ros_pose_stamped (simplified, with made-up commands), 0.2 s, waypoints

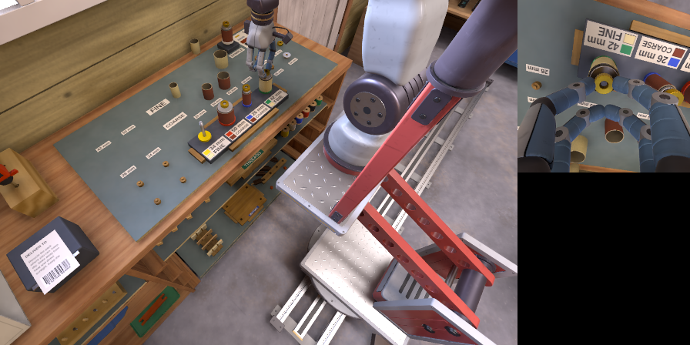R 661 -48 936, 0 1 -100, -26 97 1, 17, tips 18 -16 146, 18 17 146, -18 6 141, -18 -6 142. Base. Camera 228 465 1444, 32 -38 -87, -75 -66 1
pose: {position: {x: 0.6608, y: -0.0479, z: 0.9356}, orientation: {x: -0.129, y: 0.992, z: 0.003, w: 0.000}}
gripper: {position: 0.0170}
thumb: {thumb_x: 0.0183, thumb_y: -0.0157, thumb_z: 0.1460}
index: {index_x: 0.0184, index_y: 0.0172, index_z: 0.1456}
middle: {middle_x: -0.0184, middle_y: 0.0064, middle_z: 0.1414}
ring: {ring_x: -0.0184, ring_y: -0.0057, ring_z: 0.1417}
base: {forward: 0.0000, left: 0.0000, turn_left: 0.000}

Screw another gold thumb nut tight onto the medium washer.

pose: {position: {x: 0.6607, y: -0.0570, z: 0.9356}, orientation: {x: 0.119, y: 0.993, z: -0.001, w: -0.004}}
gripper: {position: 0.0023}
thumb: {thumb_x: 0.0186, thumb_y: -0.0027, thumb_z: 0.1407}
index: {index_x: 0.0184, index_y: -0.0015, index_z: 0.1388}
middle: {middle_x: -0.0184, middle_y: -0.0007, middle_z: 0.1390}
ring: {ring_x: -0.0184, ring_y: 0.0014, ring_z: 0.1393}
base: {forward: 0.0001, left: 0.0000, turn_left: 0.000}
